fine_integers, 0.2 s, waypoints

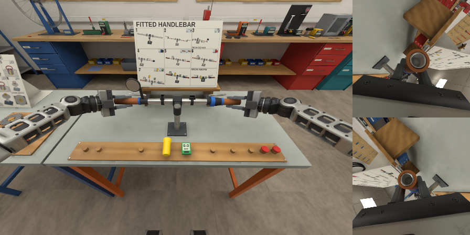R 569 -256 990, 56 76 -32, -50 0 -87, 31. L 574 230 990, 54 -78 -32, 50 0 87, 31. Base. Head 0 46. Camera 120 2 1344, 70 0 -72, 0 -100 0
56897,-25598,99016,-16433,9481,-1488,3080,57368,22974,98972,16493,9336,1279,3095,0,0,0,-6,8017

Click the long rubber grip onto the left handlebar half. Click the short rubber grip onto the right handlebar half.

56930,-25986,98998,-16446,9275,-1259,22,57365,23606,98959,16536,9151,1119,0,-18,-36,-11,-14,8009
